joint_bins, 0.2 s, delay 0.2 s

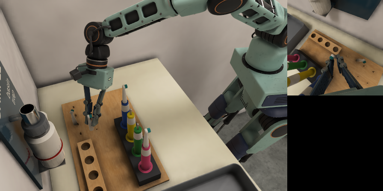R joints -29 55 -41 78 -112 -61 -96, 678 164 115, 20 40 -90, 90 -44 0, 12. Torso joints 399. Base. Camera 557 667 721, -7 -70 -71, -99 10 0

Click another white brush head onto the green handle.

110 106 121 147 118 129 136 0 128 128 128 128
